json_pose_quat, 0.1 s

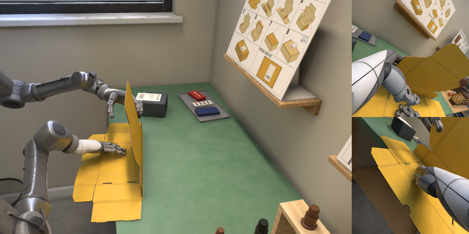R 436 87 778, 10 4 -99, 95 29 11, 38, tips 31 106 99, 29 155 104, 4 166 110, -18 155 107. L 570 161 944, -2 -96 -27, -100 2 0, 82, tips 11 -1 133, 25 -97 136, 6 -101 135, -11 -102 131. Base. Camera 446 -803 1495, 28 82 -51, 95 -30 3
{"right": {"position": [0.436, 0.087, 0.778], "rotation": [0.029, 0.595, 0.802, 0.045], "gripper": 0.038, "thumb": [0.031, 0.106, 0.099], "index": [0.029, 0.155, 0.104], "middle": [0.004, 0.166, 0.110], "ring": [-0.018, 0.155, 0.107]}, "left": {"position": [0.570, 0.161, 0.944], "rotation": [0.431, 0.557, -0.571, 0.422], "gripper": 0.082, "thumb": [0.011, -0.001, 0.133], "index": [0.025, -0.097, 0.136], "middle": [0.006, -0.101, 0.135], "ring": [-0.011, -0.102, 0.131]}, "base": [0.000, 0.000, 0.000]}

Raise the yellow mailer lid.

{"right": {"position": [0.433, 0.087, 0.769], "rotation": [0.014, 0.593, 0.804, 0.022], "gripper": 0.036, "thumb": [0.030, 0.102, 0.104], "middle": [0.007, 0.152, 0.124], "ring": [-0.018, 0.154, 0.108]}, "left": {"position": [0.538, 0.171, 0.934], "rotation": [0.418, 0.498, -0.625, 0.432], "gripper": 0.080, "thumb": [0.010, -0.001, 0.133], "index": [0.025, -0.095, 0.137], "middle": [0.007, -0.100, 0.135], "ring": [-0.011, -0.101, 0.131]}}
